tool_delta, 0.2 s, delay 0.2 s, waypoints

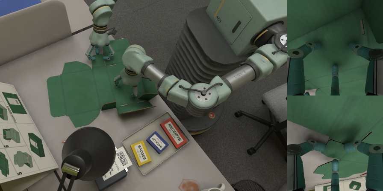R -102 900 630, -6 95 -32, 28 -29 -91, 45, tips 0 -31 133, 26 15 133, -26 15 133. L 51 893 476, 0 100 1, 39 1 -92, 73, tips 0 45 146, 39 -22 147, -39 -22 146. Base. Camera 1660, 12 89 44, 99 -13 0

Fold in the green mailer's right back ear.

R500512502500501499499t500501500i500500500m500500500 L501500519499500500509t500501500i498494502m490492502 B500500500
